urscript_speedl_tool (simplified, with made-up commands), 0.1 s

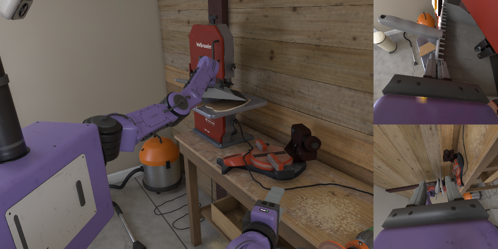R 183 460 626, 49 0 87, 0 100 0, 46. L 40 388 1415, -13 65 75, 99 16 4, 7. Camera 714, -3 37 93, 100 7 0

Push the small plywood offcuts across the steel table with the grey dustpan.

right: speedl(in_tool([0.000, 0.000, 0.000, 0.00, 0.00, 0.00]), a=5)
right: rq_move(128)
left: speedl(in_tool([-0.019, -0.066, -0.065, 0.20, -0.12, -0.02]), a=5)
left: rq_move(255)
